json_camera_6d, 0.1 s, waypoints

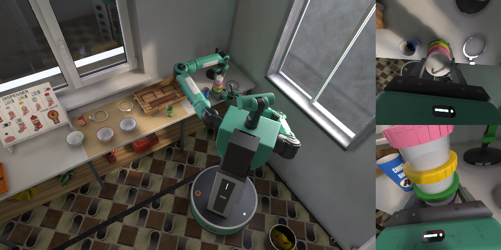R 251 -282 2215, -77 -26 58, 60 -62 51, 87. L 253 -383 2084, -4 59 81, 91 -32 28, 64. Base. Camera 1618, 3 -60 -80
{"right": {"position": [0.251, -0.282, 2.215], "rotation": [-0.227, -0.738, -0.636, 0.597, -0.621, 0.508], "gripper": 0.087}, "left": {"position": [0.253, -0.383, 2.084], "rotation": [-0.423, -0.740, 0.523, 0.905, -0.321, 0.279], "gripper": 0.064}, "base": [0.000, 0.000, 0.000]}

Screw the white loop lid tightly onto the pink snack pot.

{"right": {"position": [0.251, -0.283, 2.216], "rotation": [-0.232, -0.736, -0.636, 0.596, -0.624, 0.505], "gripper": 0.080}, "left": {"position": [0.253, -0.384, 2.086], "rotation": [0.251, -0.776, 0.579, 0.967, 0.228, -0.115], "gripper": 0.058}, "base": [0.000, 0.000, 0.000]}
